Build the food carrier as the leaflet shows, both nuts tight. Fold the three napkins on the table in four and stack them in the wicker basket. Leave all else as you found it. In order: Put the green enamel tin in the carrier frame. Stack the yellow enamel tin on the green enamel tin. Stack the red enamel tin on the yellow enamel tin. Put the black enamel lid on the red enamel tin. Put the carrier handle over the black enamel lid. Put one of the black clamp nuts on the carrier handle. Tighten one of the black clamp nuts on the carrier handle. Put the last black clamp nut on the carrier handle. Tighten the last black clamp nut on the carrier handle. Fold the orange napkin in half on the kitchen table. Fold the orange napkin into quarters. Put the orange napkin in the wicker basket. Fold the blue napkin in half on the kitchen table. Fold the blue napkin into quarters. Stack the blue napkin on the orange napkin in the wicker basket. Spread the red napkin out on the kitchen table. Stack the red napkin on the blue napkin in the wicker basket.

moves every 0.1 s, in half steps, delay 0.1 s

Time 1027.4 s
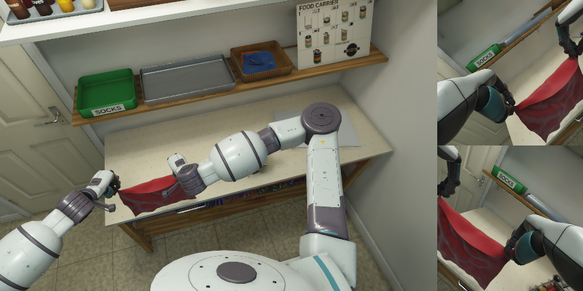C555 R453735377493598516457482589000t521555652i531564654m505564655e577660379 L390732360499598518505518402000t520446650i530429654m506437651e336677223

R509518467493500498500 L509514467494500500500
R509520471494500496500 L508520469491500499500
R506522475494500496500 L508520476491500499500
R503530484495500498500 L505528485494500500500
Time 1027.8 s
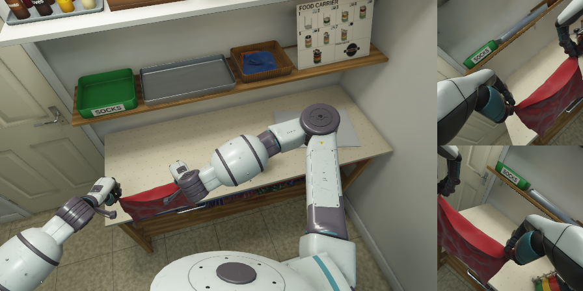C555 R455738370494599512457487589000t521555652i531564654m505564655e576661379 L392735353499599513505513401000t520446650i530429654m506437651e336677219

R502538495495500498500 L500534494496500499500
R501538502e494518502 L500538500496502499500
R499536503497500499500e494516502 L499538503
R499530503e496514501 L499530504
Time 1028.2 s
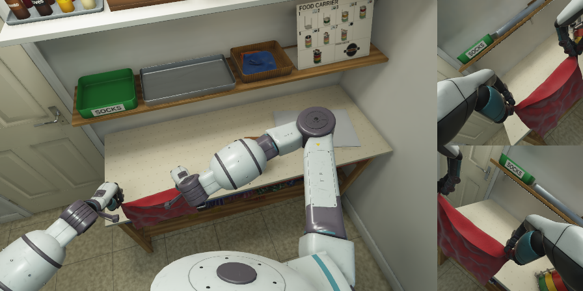C555 R456745368496600509457491590000t521555652i531564654m505564655e575666380 L392742350500600509505509401000t520446650i530430654m506437651e336678220

R500524500 L500522500
L500510500
R500502500
hold
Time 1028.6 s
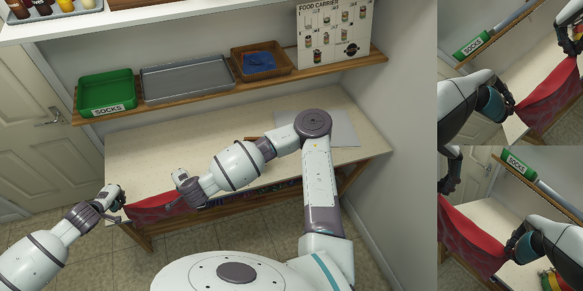C555 R456750368497600508457491590000t521555652i531564654m505564655e574668380 L392747351500600509504509400000t520446650i530430654m506437651e336679221

hold
hold
hold
hold
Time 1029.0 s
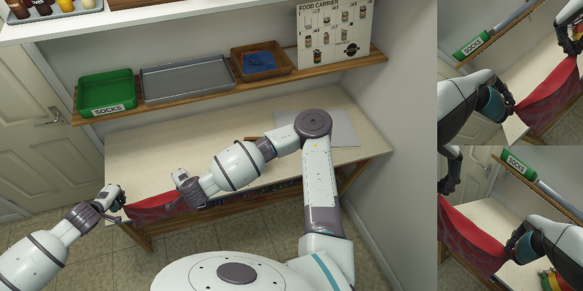C555 R456750368496600508457491590000t521555652i531564654m505564655e574668380 L392747351500600509504509401000t520446650i530430654m506437651e336679221

hold
hold
hold
hold
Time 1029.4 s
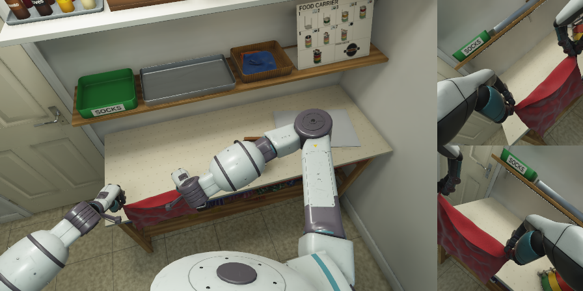C555 R456750368496600508457491590000t521555652i531564654m505564655e574668380 L392747351500600509504509401000t520446650i530430654m506437651e336679221

hold
hold
hold
hold
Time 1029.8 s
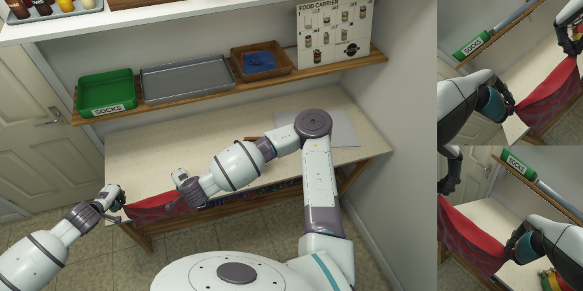C555 R456750368496600508457491590000t521555652i531564654m505564655e574668380 L392747351500600509504509401000t520446650i530430654m506437651e336679221

R499500504 L499506504
R497500510 L497510510
R495500517 L495516517
R495500523 L494518524
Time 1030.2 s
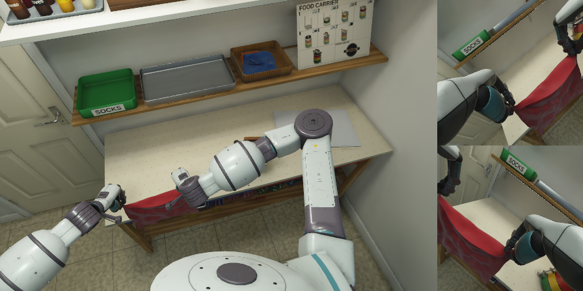C555 R455750369496600508457491590000t521555652i531564654m505564655e574668380 L392748352500600509504509401000t520446650i530430654m506437651e336679222

R493502528 L493516528
R493504532 L492510531
R492504531e500498500 L492506531
R492506531e500496500 L492504531
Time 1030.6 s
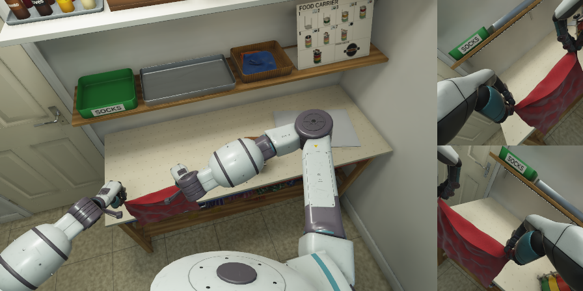C555 R454750375497600508457491590000t521555652i531564654m505564655e575669380 L390751357500600509504509400000t520446650i530430654m506437651e336680227

R492508531e500502500 L490506531
R492510531e501506502 L492508531
R494512530501500502500e498508501 L491512529
R493514528503500501500 L493512528503500501500
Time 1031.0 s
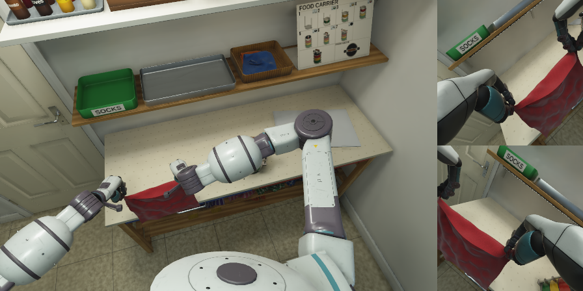C555 R452751381497600508457491590000t521555652i531564654m505564655e574669380 L388752363500600509504509400000t520446650i530430654m506437651e335680233

R493514528 L493514528
R492520526503500501500 L492520526e500500523
R494520524503500503500 L492520526504498499500e501500521
R494520524503500503500 L494520524504498501500
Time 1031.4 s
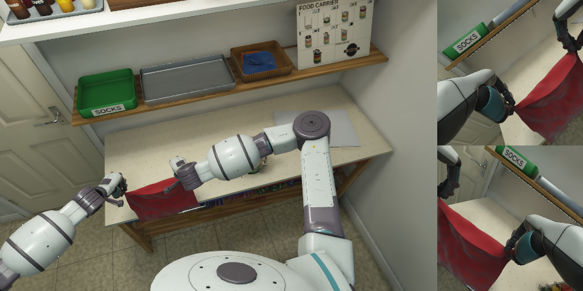C555 R451755387496600509457490590000t521555652i531564654m505564655e574671380 L387756370500600510504510401000t520446650i530430654m506437651e335681238

R494520524505500502500 L495522521504500501500
R495524521 L495524521504500501500
R495526521503500503500 L493524522506500500500
R494524519505500502500 L494524519
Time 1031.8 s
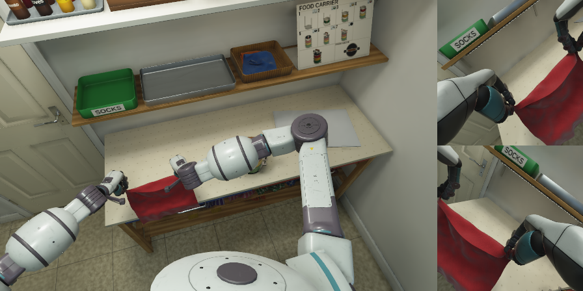C555 R449760392495599512457487589000t521555652i531564654m505564655e573675380 L385760375499599512505512401000t520446650i530430654m506437651e336682242

R497522514e494512502 L497522514504500501500
R497514510503500501500e496506501 L498514511
R499508504e500504500 L499506504
hold
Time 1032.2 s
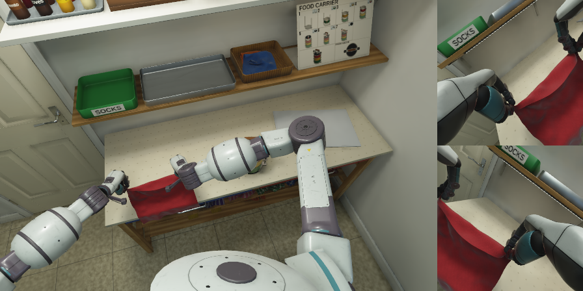C555 R448764396494599514457485589000t521555652i531564654m505564655e572678381 L384765378499599515505515401000t520446650i530430654m506437651e336685245

hold
R500500500 L500502500
hold
hold
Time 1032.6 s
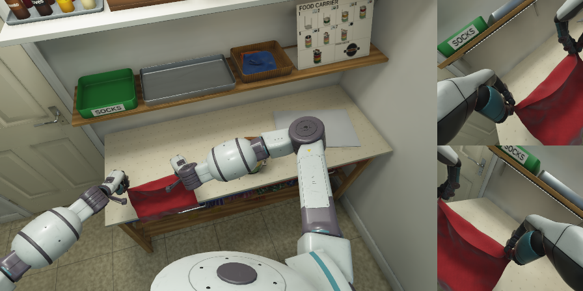C555 R448764396493599514457485589000t521555652i531564654m505564655e572678381 L384765378499599516505516401000t520446650i530430654m506437651e336685245

hold
hold
R501494497 L501492497
R502490495 L502486493
